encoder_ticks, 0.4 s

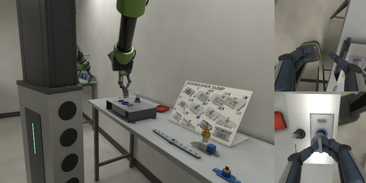R joints -52 37 64 -39 -86 -123, 518 204 194, -2 -14 -99, -98 19 0, 4, tips 0 -11 145, 12 10 146, -12 10 146. L joints 52 -11 133 37 -102 127, 322 421 221, 0 0 -100, 96 -28 0, 46, tips 0 32 145, 12 -31 147, -12 -31 146. Torso joints 777. Base. Camera -403 -624 413, 77 60 -19, 62 -78 4
1462,2463,2777,1609,1065,648,4,0,-11,145,12,10,146,-12,10,146,2635,1928,3562,2474,889,3492,46,0,32,145,12,-31,147,-12,-31,146,777,0,0,2048

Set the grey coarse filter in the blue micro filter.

1453,2463,2741,1604,1087,662,0,0,7,135,12,-7,139,-12,-6,139,2635,1929,3561,2474,889,3492,46,0,32,146,12,-31,147,-12,-31,146,777,0,0,2048
